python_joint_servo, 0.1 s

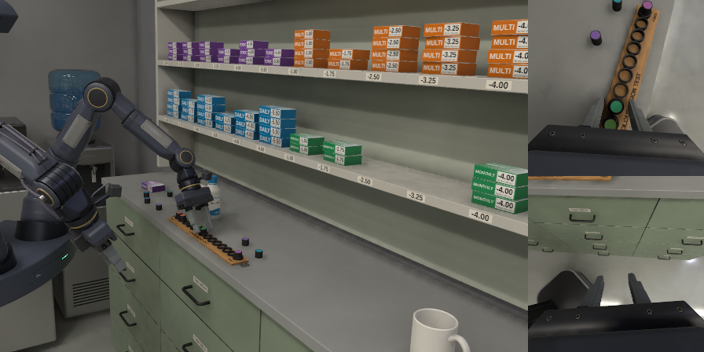R joints 13 16 -4 101 13 46 103, 489 -276 95, 32 38 -87, 76 -65 0, 42. L joints -29 41 -44 96 48 36 102, 578 177 31, 39 -28 -88, -60 -80 0, 42. Torso joints 522. Camera 941 -1275 548, -12 97 -23, 99 13 4
right.servo_j([0.223, 0.273, -0.069, 1.771, 0.232, 0.809, 1.798])
right.gripper.move(0.042)
left.servo_j([-0.501, 0.722, -0.771, 1.668, 0.832, 0.636, 1.784])
left.gripper.move(0.042)
torso.move(0.522)

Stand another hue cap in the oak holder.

left.servo_j([-0.547, 0.677, -0.828, 1.676, 0.788, 0.669, 1.842])
